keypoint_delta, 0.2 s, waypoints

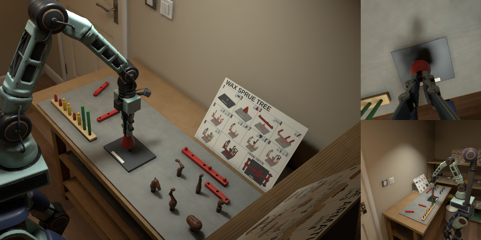R -130 1035 1180, 0 100 0, 66 0 -75, 9. Base. Camera 1164, 5 63 77, 100 -8 0

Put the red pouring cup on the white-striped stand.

R500501498505499491494499505 B500500500
